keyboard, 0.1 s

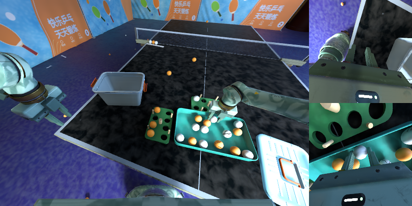R 338 509 309, 0 100 1, 93 0 -36, 38. L -348 340 208, 0 100 0, 22 0 97, 30. Base. Head 0 50. Camera 1299, 0 77 64, 100 0 0

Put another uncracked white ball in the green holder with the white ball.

R> d1 r11 x2
